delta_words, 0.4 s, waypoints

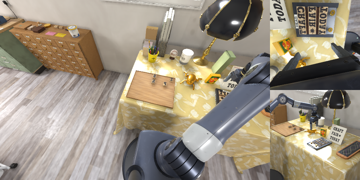R 649 570 406, 1 100 0, -7 0 -100, 110. Base. Camera 751, 0 83 56, 100 0 0

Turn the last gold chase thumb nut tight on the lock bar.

done
